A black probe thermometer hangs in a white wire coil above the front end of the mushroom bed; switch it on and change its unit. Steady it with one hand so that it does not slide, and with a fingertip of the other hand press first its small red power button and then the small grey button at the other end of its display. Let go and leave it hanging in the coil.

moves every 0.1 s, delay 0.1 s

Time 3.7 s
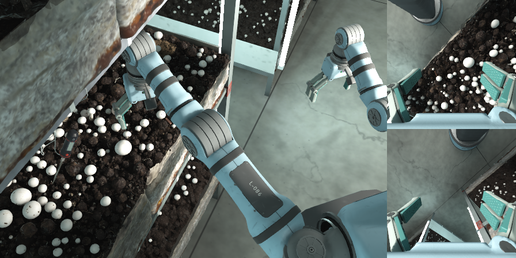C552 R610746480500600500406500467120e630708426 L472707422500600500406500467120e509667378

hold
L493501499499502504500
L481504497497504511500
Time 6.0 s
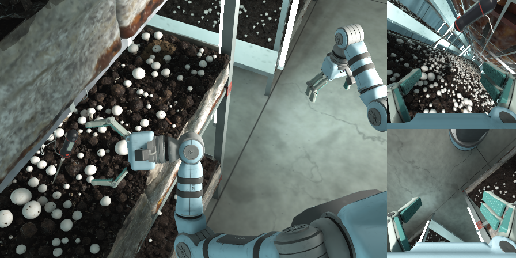C552 R610746480500600500406500467120e630707426 L443694383400498494496435576120e504738347

L507485479473498517500
L507485482474497516500
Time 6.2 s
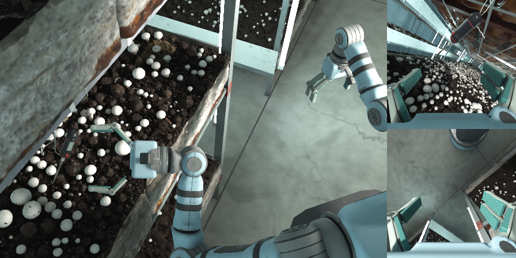C552 R610746480500600500406500467120e630707426 L445691378401485495503452587120e502739338

L506486486474497516500
L506486490473496516500
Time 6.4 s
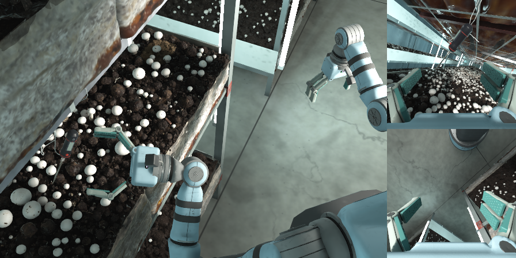C552 R610746480500600500406500467120e630707426 L446688375404474498506469595120e499738329

L505486493474495515500
L504486496474495515500
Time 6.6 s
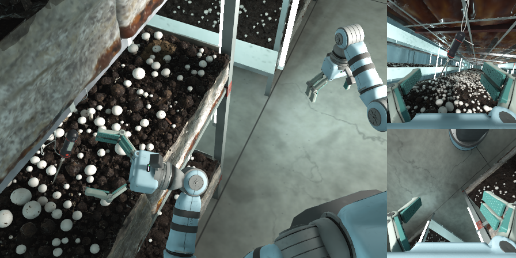C552 R610746480500600500406500467120e630707426 L447685373407463501506489599120e496735321

L503487499477495514500
L503489501480496512500
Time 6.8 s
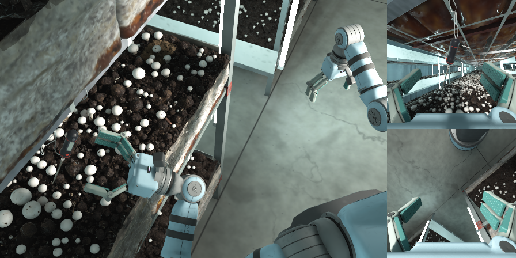C552 R610746480500600500406500467120e630707426 L448682372411454506503508600120e494731314

L502491502484497510500
L502494502489497507500
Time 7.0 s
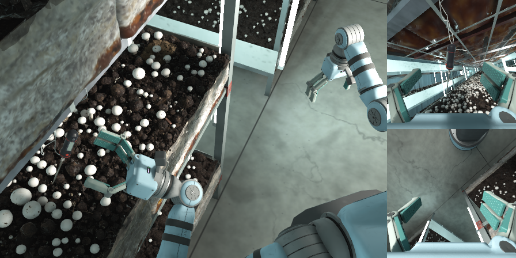C552 R610746480500600500406500467120e630707426 L449680373415448510499521598120e491726310

L501496501494498504500
hold
